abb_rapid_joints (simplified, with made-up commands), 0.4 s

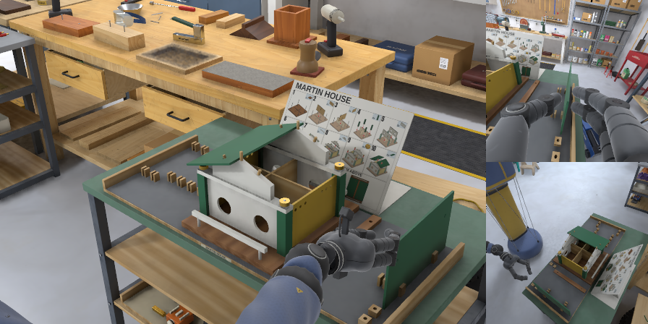R joints 39 56 -61 91 6 -25 153, 994 -425 231, 94 10 -33, 14 -99 9, 17, tips 0 -21 177, 15 19 179, -15 19 178. Torso joints 873. Base. Camera 139 -979 968, 58 65 -49, 73 -68 -3
MoveAbsJ [38.6,55.6,-60.8,91.4,6.0,-24.6,153.0], v10, fine, tool0;
g_MoveTo 16.9;
Set_thumb [0.0,-20.6,176.5];
Set_index [15.2,18.9,178.5];
Set_middle [-15.2,18.7,178.4];
Set_torso [873.2];
Set_base [0.0,0.0,0.0];

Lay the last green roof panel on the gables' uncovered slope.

MoveAbsJ [38.0,50.8,-61.0,84.6,4.6,-26.2,157.2], v200, fine, tool0;
Set_index [15.2,18.4,178.5];
Set_middle [-15.2,18.8,178.4];
Set_torso [874.1];
Set_base [-0.2,-0.1,0.0];
